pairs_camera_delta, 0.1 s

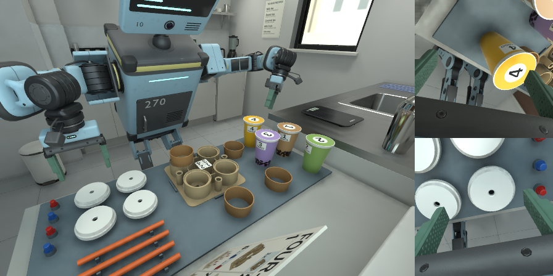R -322 81 489, -1 88 48, -84 25 -47, 94. L 280 -147 839, -27 94 19, -41 7 -91, 110. Base. Camera 446, 1 -88 -48

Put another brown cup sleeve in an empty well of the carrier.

R: position x=+0 y=+0 z=+0 | L: position x=-17 y=+14 z=-15 rotation rx=-1.2 ry=-0.1 rz=+3.8 | base forward=+0 left=+0 turn_left=+0.0
